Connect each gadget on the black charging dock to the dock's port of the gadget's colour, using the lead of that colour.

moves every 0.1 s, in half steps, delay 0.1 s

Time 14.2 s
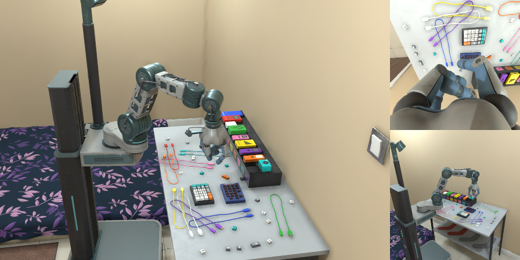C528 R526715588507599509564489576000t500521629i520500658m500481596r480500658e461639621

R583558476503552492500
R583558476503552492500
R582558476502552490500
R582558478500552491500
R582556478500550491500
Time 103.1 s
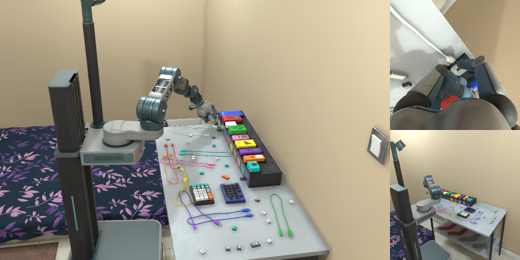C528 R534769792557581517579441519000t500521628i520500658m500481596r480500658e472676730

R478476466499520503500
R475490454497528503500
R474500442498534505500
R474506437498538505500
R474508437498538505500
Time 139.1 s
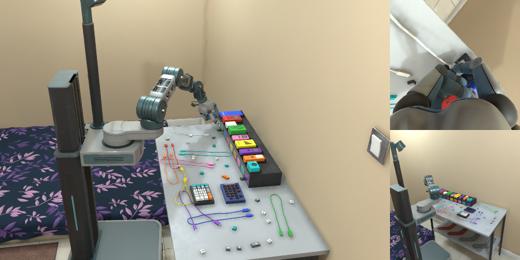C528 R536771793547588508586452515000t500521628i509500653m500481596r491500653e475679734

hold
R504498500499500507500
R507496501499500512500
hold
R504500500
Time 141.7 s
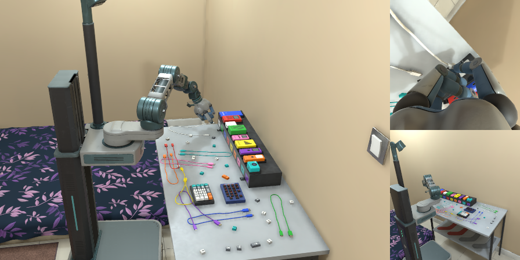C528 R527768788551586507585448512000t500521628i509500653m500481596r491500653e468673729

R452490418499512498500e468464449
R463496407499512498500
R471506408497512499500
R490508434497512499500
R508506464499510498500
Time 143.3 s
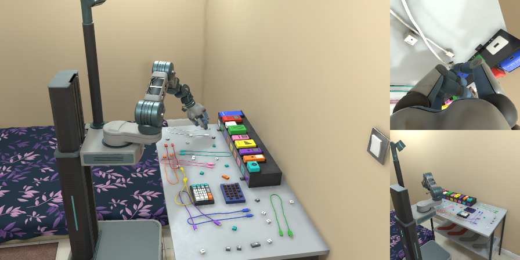C528 R521767766554584499584446500000t500521628i509500653m500481596r491500653e465667718

hold
R500492504500510500500
R500486509502518499500
R500496509502514499500
R502512504
R502520499
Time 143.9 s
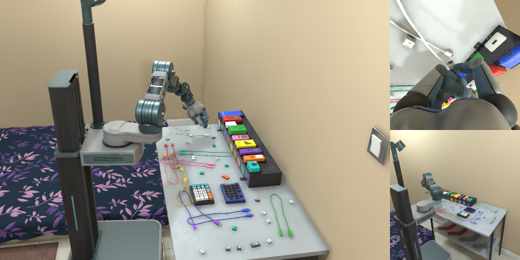C528 R521766767554584495584446493000t500521628i509500653m500481596r491500653e465668721

R499522503
R498520501
R500520500
R500520500
R500522500
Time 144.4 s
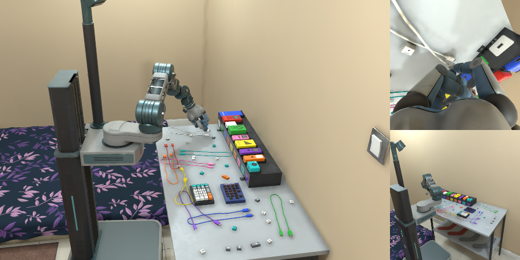C528 R522772767554584495584446493000t500521628i509500653m500481596r491500653e465671723

R499520498
R502518499
R500510500
hold
hold
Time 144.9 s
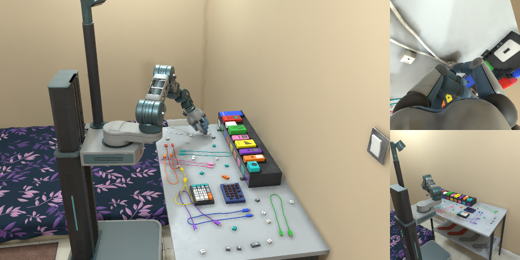C528 R521776767554584495584446493000t500521628i509500653m500481596r491500653e465674724

hold
Ri503500499r497500499
Ri508500500r492500500
Ri508500500
Ri510500501m500495502r490500501
Ri508500504r492500504
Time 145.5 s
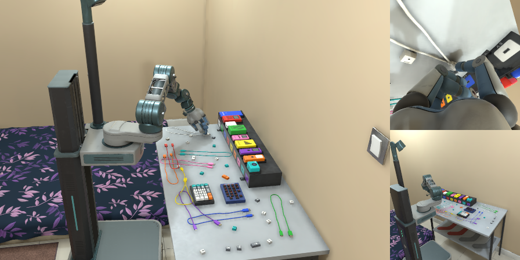C528 R521776767554584495584446493000t500521628i516500652m500481596r483500652e465674724

Ri505500504r496500504
Ri501500503r500500503
Ri500500502r501500502
hold
Ri500500501r500500501
Rr500500501
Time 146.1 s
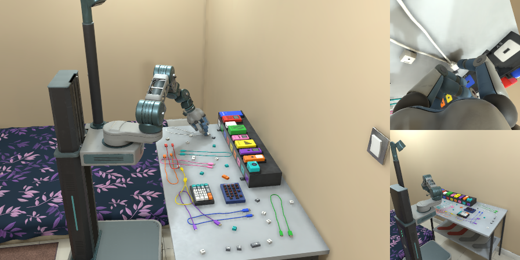C528 R521776767554584495584446493000t500521628i521500657m500481596r480500657e465674724

hold
R500502500500502500500
R497504503500514500500
R494508507501526502500
R493510510501530502500
R494510507501528502500
R497504503500518500500
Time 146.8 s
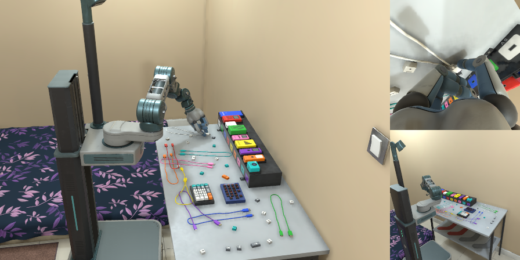C528 R520778768551585485581447476000t500521628i521500657m500481596r480500657e465678730

hold
hold
R500500500
Ri492500500r508500500
hold
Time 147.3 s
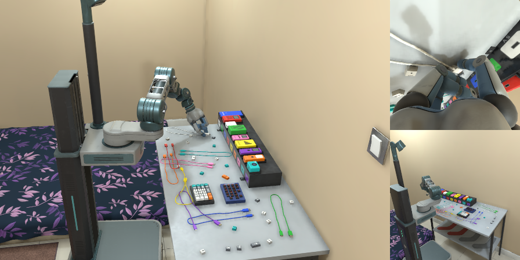C528 R520778768551585483580447473000t500521628i520500657m500481596r481500658e465679732

Ri492500500r509500500
Ri491500500r509500500
hold
Ri491500499r509500498
Ri489500498r514500495
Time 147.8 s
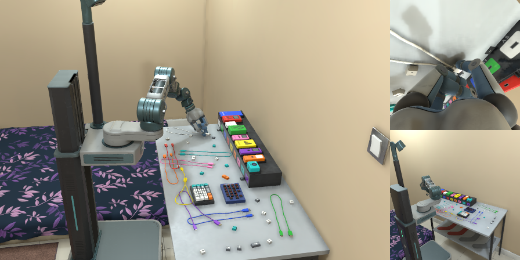C528 R520778768551585483580447473000t500521628i515500661m500481596r485500661e465678732

Ri485500495r518500491
Ri481500490r519500490
hold
hold
R503484501
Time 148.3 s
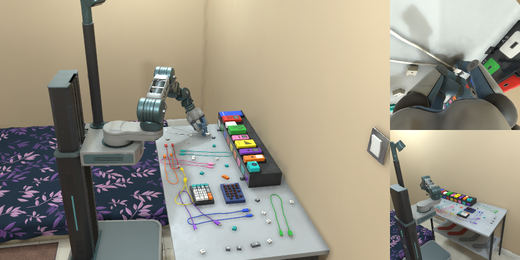C528 R520778768551585483580447473000t500521628i514500661m500481596r485500661e465678731

R507464506501498502500
R516448521501490502500
R523442536500480500500
R525446550499472498500
R524456557499468498500
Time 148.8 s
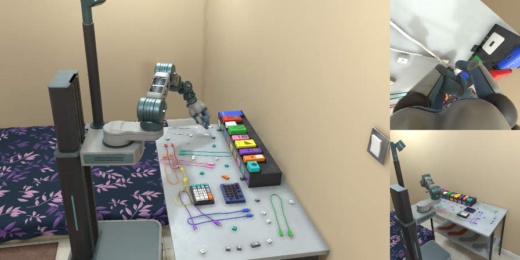C528 R524765776552585490583447484000t500521628i515500661m500481596r485500661e466672730

R517476558500464500500e507502501
R509494555500462500500
R505514544501464502500
R500530539502468504500
R498540525501476506500
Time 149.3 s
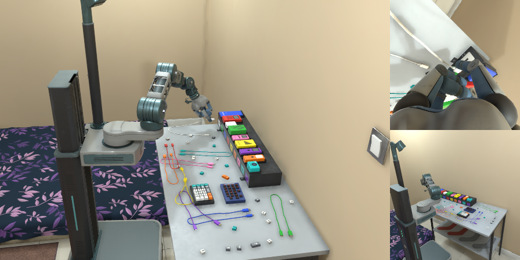C528 R527765790551586507585448511000t500521628i515500661m500481596r485500661e469674731

R497538512501486506500
R497522503502492504500
hold
R499500498500500500500
hold
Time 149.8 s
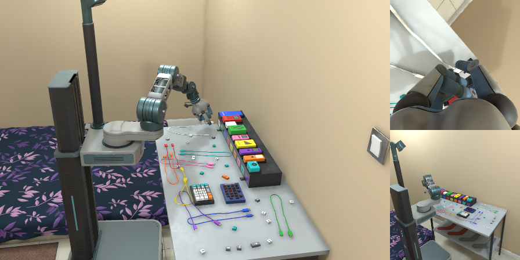C528 R526771791548587510585450517000t500521628i515500661m500481596r485500661e470676731

hold
R500500500
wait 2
R508502503
R517504503
R524506505499500498500
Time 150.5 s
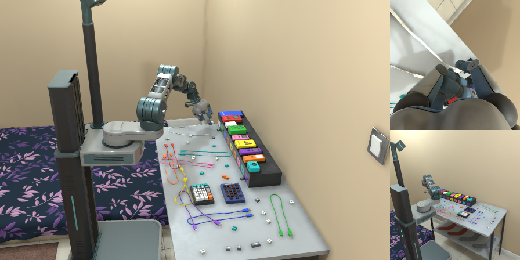C528 R528771792548587510585451517000t500521628i515500661m500481596r485500661e471677732

R524506505
R519506503
R517504503501498497500
R514500502
R510500502
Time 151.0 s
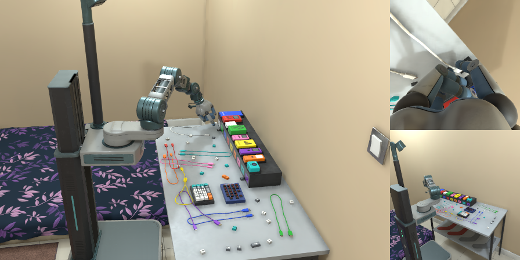C528 R533772793550586510584449518000t500521628i515500661m500481596r485500661e473679733

R507500501
R509500500
hold
hold
hold
R504502500501502493500
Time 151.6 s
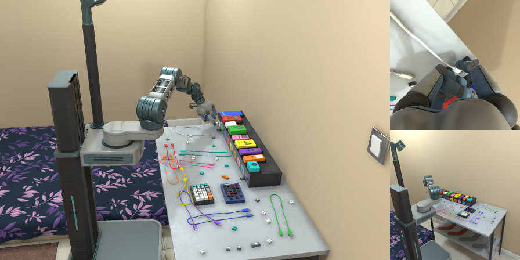C528 R534772793550586510584449518000t500521628i515500661m500481596r485500661e474679733

R503506503502502486500
R502504504503500488500
R503500503501500497500
R509494500498500514500
R512490501496500526500
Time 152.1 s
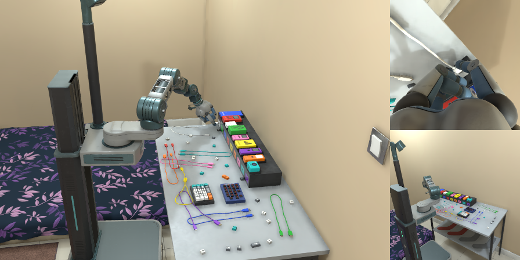C528 R534773793555583511581444517000t500521628i514500661m500481596r485500661e472680734

R510490502498500521500
R507496501501500506500
R504504500503500488500
R502508499505500476500
R504506500503500481500
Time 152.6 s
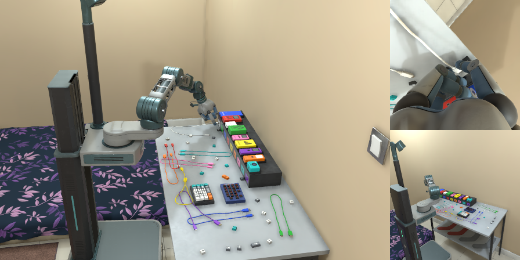C528 R534772793549587510585450518000t500521628i514500661m500481596r485500661e473679734

hold
R504500500501500497500
hold
hold
R510496502499500512500
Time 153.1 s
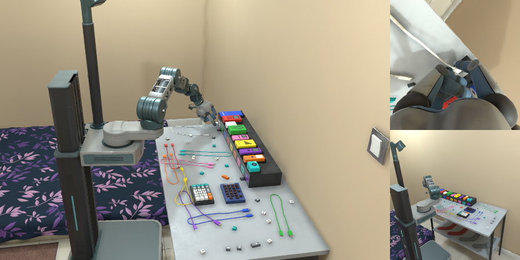C528 R534773793554584510582445517000t500521628i514500661m500481596r485500661e472680734

R512492503497500523500
R512492501497500519500
R509496500500500504500
R507504501503500488500
R505508502505500476500
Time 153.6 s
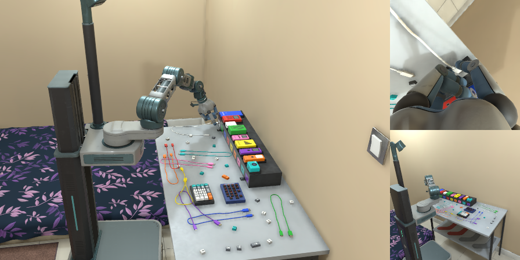C528 R534772793545589509587454518000t500521628i514500661m500481596r485500661e475679734

R507506501504500480500
R509502500501500493500
R512496501500500509500
R514492502497500519500
R514492502499500513500
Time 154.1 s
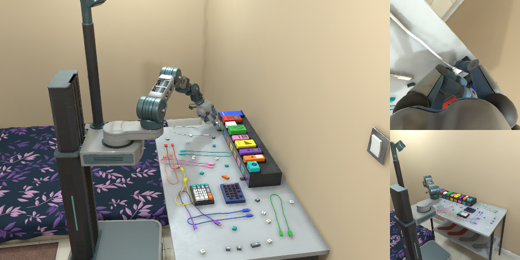C528 R534773794549587510585450518000t500521628i514500661m500481596r485500661e475679734

hold
R509502500503500492500
R509506500504500485500
R509504500502500486500e488514499
hold
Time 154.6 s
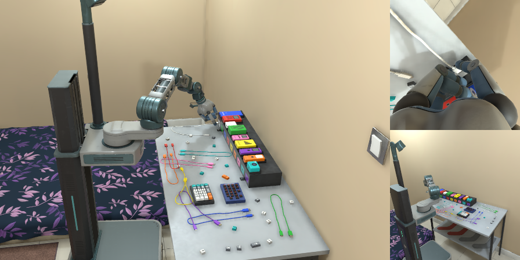C528 R534773794550586510584449518000t500521628i514500661m500481596r485500661e474680734

hold
hold
R513498501501500506500
R516496502499500512500
R516496502
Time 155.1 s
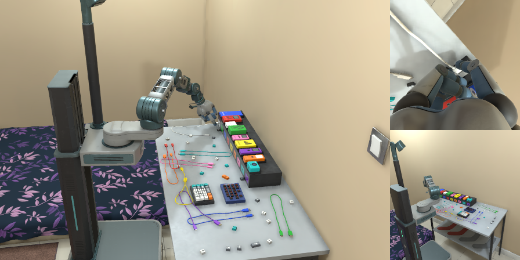C528 R535772793549587510585450518000t500521628i514500661m500481596r485500661e475680734

hold
R513502501503502492500
R513504501504502485500
R513504501503500488500
R515500500502500495500
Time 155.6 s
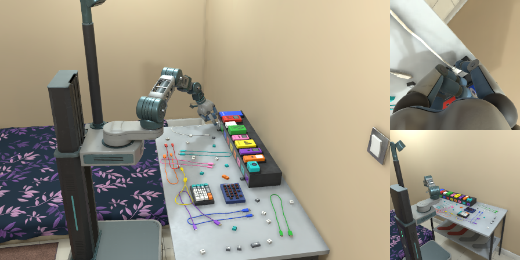C528 R535773794551585510583448518000t500521628i514500660m500481596r485500661e474681734

R518496501502500504500
R519494503500500509500
R516496502500500509500
hold
R504500500502500495500
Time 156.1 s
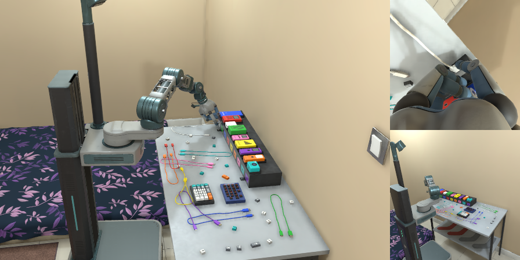C528 R537772794547588510586452518000t500521628i514500661m500481596r485500661e476680734

R504502500502500490500
R504502500
hold
hold
hold
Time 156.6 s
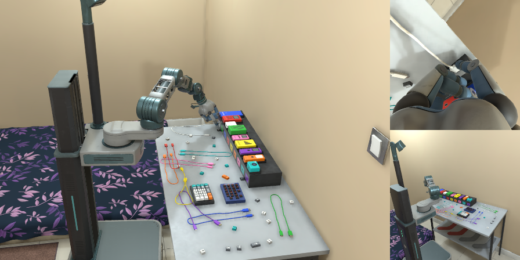C528 R537772794551586510584448518000t500521628i514500661m500481596r485500661e475681734

R504500500
hold
hold
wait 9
R501500502
R500500500
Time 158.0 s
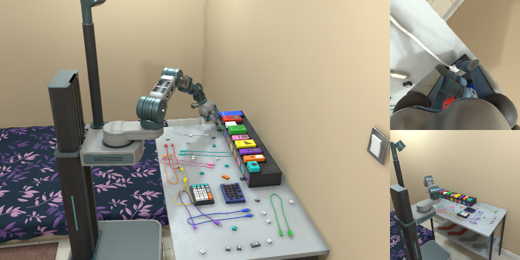C528 R537773794551586510584448518000t500521628i514500661m500481596r485500661e475681734

hold
hold
hold
Ri503500500r497500500
Ri505500500r495500500
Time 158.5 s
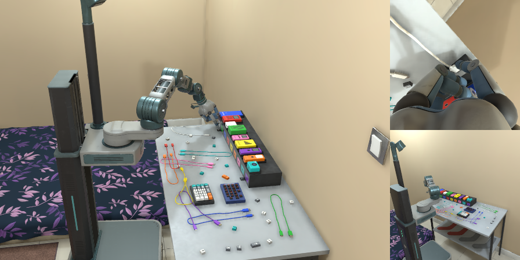C528 R537773794551586510584448518000t500521628i514500661m500481596r485500661e475681734

Ri506500500r494500500
Ri505500500r495500500
Ri501500499r499500499
Ri500500498r501500498
hold
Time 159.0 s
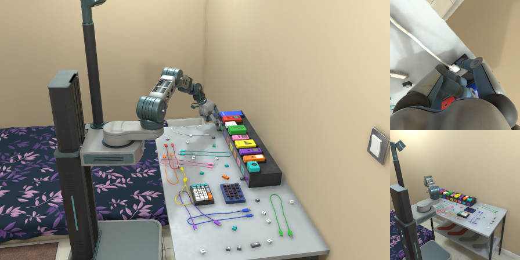C528 R537773794551585511584448518000t500521628i519500659m500481596r480500659e475681734

Ri500500498r500500498
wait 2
Rr500500499
hold
R497500499
R488502499499504498500
R480502496501508497500
R477504497501508497500
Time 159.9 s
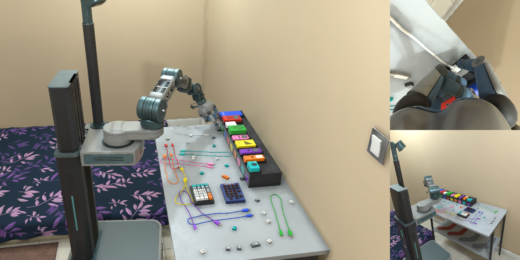C528 R535773793552585509584447516000t500521628i520500658m500481596r480500657e473680735

R482504495
R488504499500502500500
R496502500
hold
R500500500
Ri491500500r508500500
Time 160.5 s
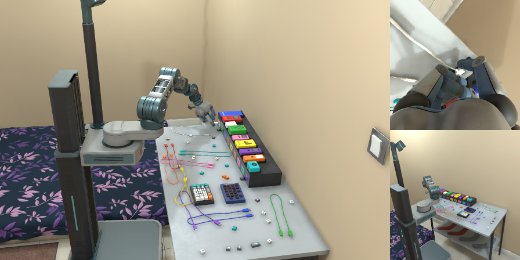C528 R532774793553585508584447513000t500521628i520500658m500481596r480500657e472680735

hold
Ri491500500r509500500
hold
Ri496500499r505500500
Ri494500498r507500499
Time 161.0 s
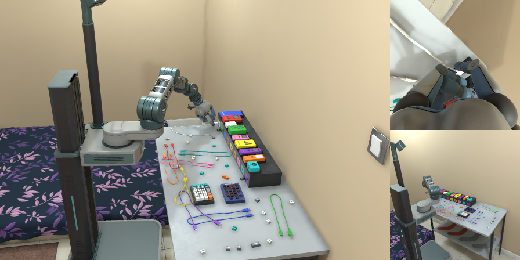C528 R532774793553585508584447514000t500521628i511500658m500481596r488500658e472680735

Ri493500497r508500498
Ri492500496r509500497
Ri491500495r509500496
Ri489500493r508500494
hold
hold
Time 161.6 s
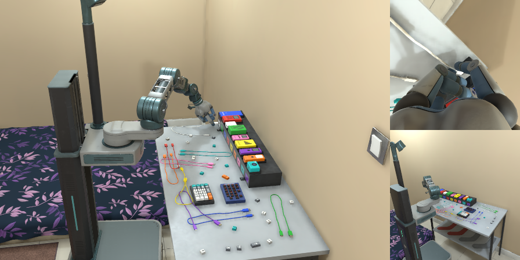C528 R532774793553585508584447513000t500521628i510500658m500481596r491500658e472680735

R504498500
R508498499
R511498500
R513500501i500500501r501500500
R518500501
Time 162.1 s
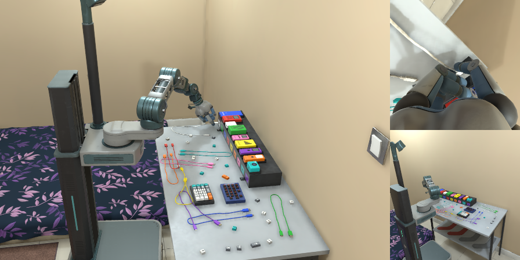C528 R532773793552585508584447514000t500521628i510500657m500481596r490500657e472680735

R520500500r502500501
R522500499502500499500i499500501r503500500
R526500499i498500500r504500500
Ri497500499r505500499
R525498497
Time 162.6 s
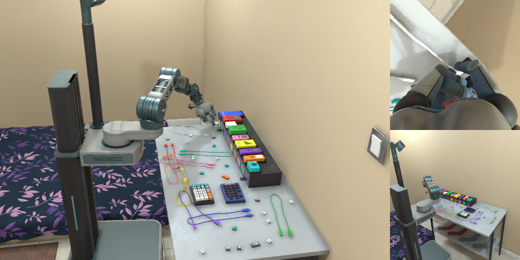C528 R534773793552585509584448514000t500521628i511500659m500481596r490500659e473681735

hold
hold
R521498502
R522496501
R524496500
hold
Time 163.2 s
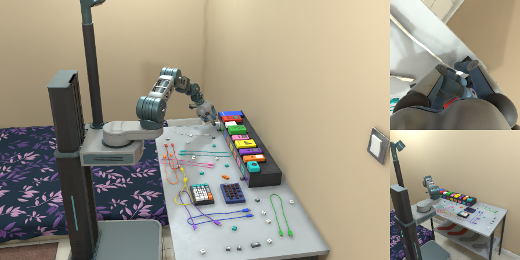C528 R534774793551585508584448515000t500521628i511500659m500481596r490500659e473681735

Ri498500498r501500497
Ri497500497r498500498
R522498499r497500499
R510496498i497500497r500500498
R500496496i497500497r503500498
